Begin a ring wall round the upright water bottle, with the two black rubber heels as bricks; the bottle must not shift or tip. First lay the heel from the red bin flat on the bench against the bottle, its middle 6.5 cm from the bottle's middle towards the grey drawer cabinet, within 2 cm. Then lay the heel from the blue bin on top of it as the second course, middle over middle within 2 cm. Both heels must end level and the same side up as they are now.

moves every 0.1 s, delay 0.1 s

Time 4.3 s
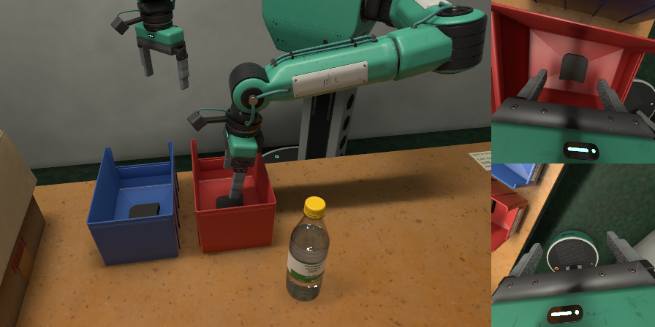C538 R453602459500600499419500559110e418561544 L494631397482598497483500599086e595562416

hold
hold
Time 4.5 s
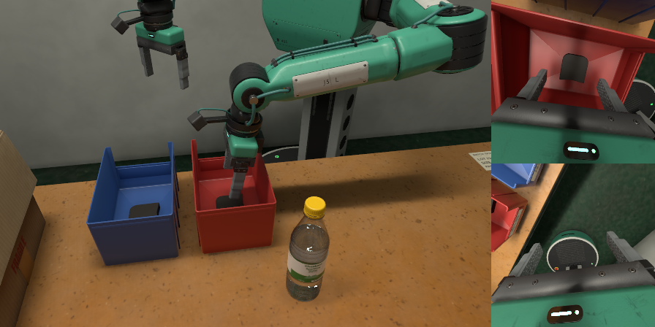C538 R453602459500600499419500559110e418561544 L494631397482598497483500599086e595562416

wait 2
L502499500
hold
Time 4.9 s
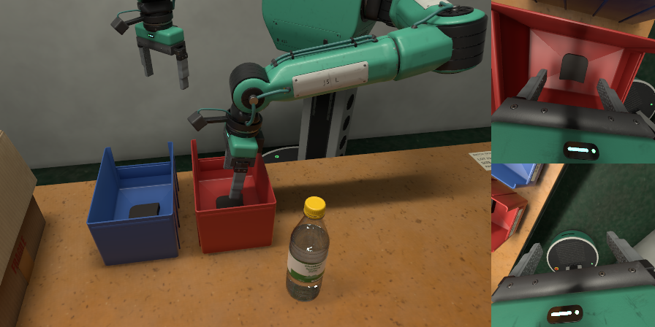C538 R453602459500600499419500559110e418561544 L494631397482598497483500599086e595562416

hold
hold
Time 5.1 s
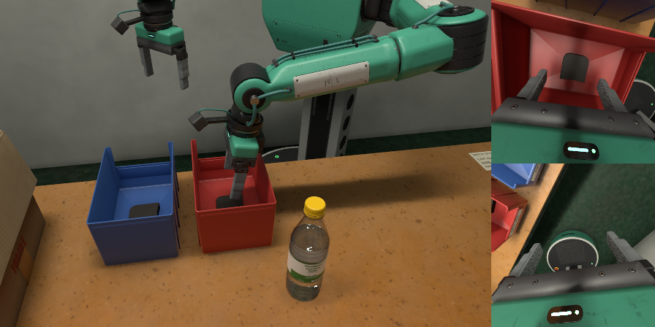C538 R453602459500600499419500559110e418561544 L494631397482598497483500599086e595562416

L499509502
L498520503
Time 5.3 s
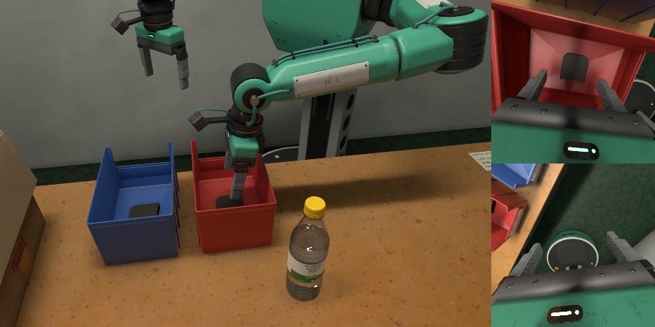C538 R453602459500600499419500559110e418561544 L494632397482598497483500599086e595562416

L499528504
L499529504e491515500
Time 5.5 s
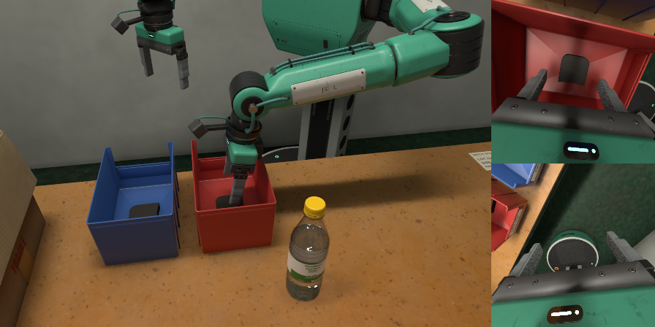C538 R453602459500600499419500559110e418561544 L494637398482598497483500599086e594565415

L499526503e493511501
L499521502
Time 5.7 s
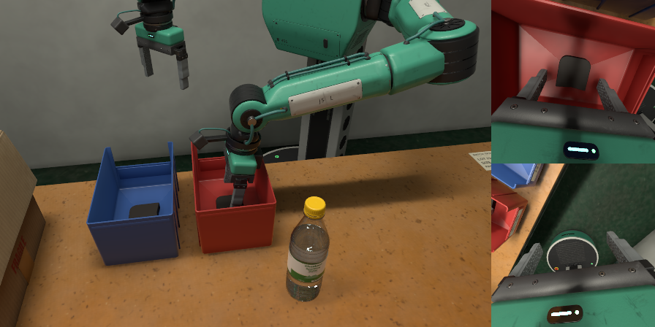C538 R453602459500600499419500559110e418561544 L493644398482598497483500599086e593568415

L500516501
L501511501
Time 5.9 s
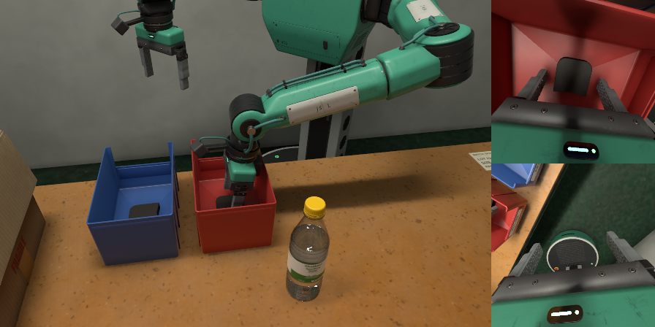C538 R453602459500600499419500559110e418562544 L493648398482598497483500599086e592570416

L501507501
L501502501
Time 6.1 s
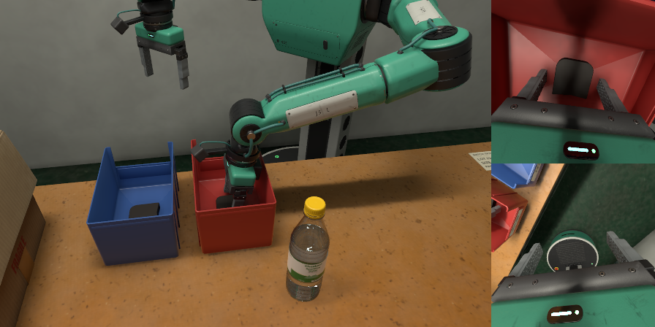C538 R453602459500600499419500559110e418561544 L493650398482598497483500599086e592571416

hold
hold
L500499500500500500460
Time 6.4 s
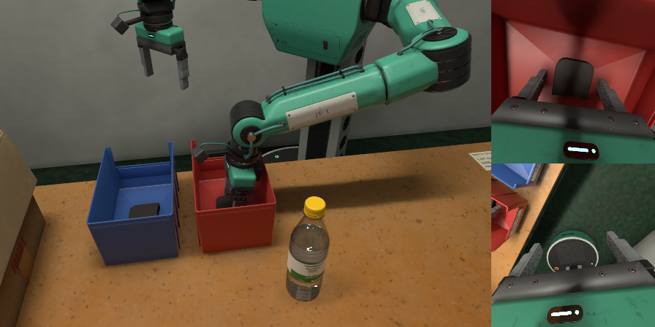C538 R453602459500600499419500559110e418561544 L493651398482598497483500599086e592572416

L500499500500500500460
L501499501500500500460
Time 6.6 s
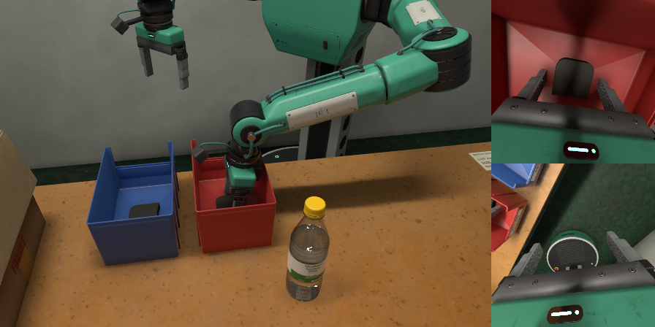C538 R453602459500600499419500559110e418561544 L493651398482598497483500599078e592572416

L501499501500500500472
L501497501
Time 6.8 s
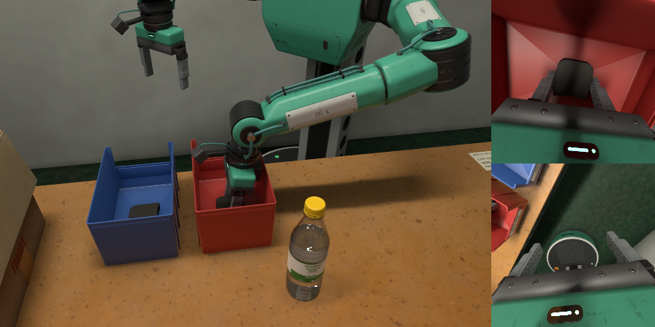C538 R453602459500600499419500559110e418561544 L493651398482598497483500599057e592572416

L500487500
L500474499
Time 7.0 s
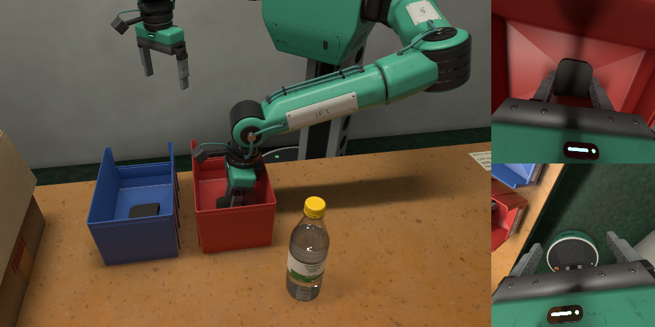C538 R453602459500600499419500559110e418561544 L493651398482598497483500599056e592572416

L501460497e501483500
L503451494e503476501
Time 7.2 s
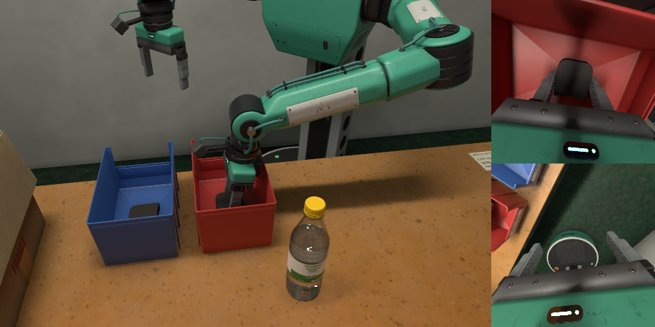C538 R453602459500600499419500559110e418561544 L493646398482598497483500599055e593570415

L505446489
L510448485
